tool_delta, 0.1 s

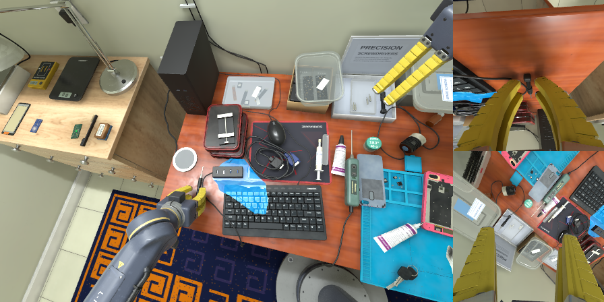R 293 396 265, 0 100 0, -92 0 -39, 110. L -226 641 105, 8 87 49, -99 0 16, 24. Camera 665, -18 92 35, 98 19 0

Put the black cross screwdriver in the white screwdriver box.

R500500500 L504500508500500500499
